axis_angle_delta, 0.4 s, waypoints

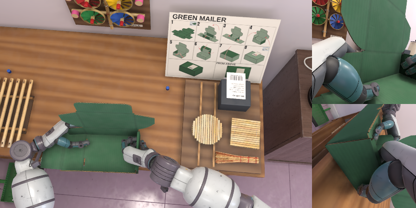R 720 69 855, 64 -5 -76, 3 100 -4, 4, tips 22 48 153, 30 72 154, 6 73 151. L 753 287 836, 0 -85 -53, -82 31 -48, 35, tips 40 -34 150, 30 -90 155, 6 -89 154. Base. Camera 462 -13 2100, 32 1 -95, 2 -100 0

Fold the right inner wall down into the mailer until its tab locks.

right position: 0.0 0.4 -0.5; rotation: 0.13 -0.99 0.07 14.0; gripper: 0.0; thumb: 0.5 2.8 -1.2; index: -0.1 -1.6 -0.6; middle: 0.1 -0.1 0.0
left position: 0.1 -0.3 -1.4; rotation: 0.05 -0.98 0.21 1.1; gripper: 4.6; thumb: -1.9 1.2 0.2; index: 0.0 0.2 0.0; middle: 0.0 0.0 0.0
base: 0.0 0.0 0.0
